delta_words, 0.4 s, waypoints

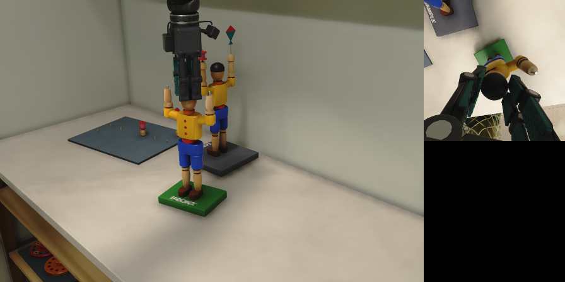R -64 302 1011, -1 100 0, 27 0 -96, 37. Base. Camera 598, -1 39 92, 100 3 0

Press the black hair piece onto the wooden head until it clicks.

R up 5 tipaway 0 close 10 B500500500
